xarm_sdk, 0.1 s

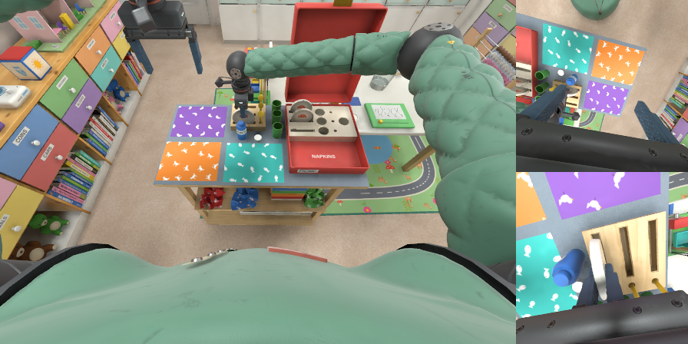R 753 64 845, 0 0 -100, 100 -1 0, 12. L 579 204 1162, 0 0 -100, 0 100 0, 110. Base. Head 0 60. Camera 131 3 1451, 49 0 -87, 0 -100 0
right.set_servo_cartesian([753.3, 63.7, 844.7, 180.0, -0.1, 89.3])
right.set_gripper_position(93)
left.set_servo_cartesian([578.9, 203.6, 1162.0, -179.9, 0.1, -180.0])
left.set_gripper_position(850)
base.move(0.0, 0.0, 0.0)
head.move(0.0, 60.2)

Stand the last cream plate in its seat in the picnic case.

right.set_servo_cartesian([753.4, 63.5, 868.1, 180.1, -0.1, 89.2])
right.set_gripper_position(66)
left.set_servo_cartesian([578.6, 203.5, 1162.2, -180.0, 0.1, -180.0])
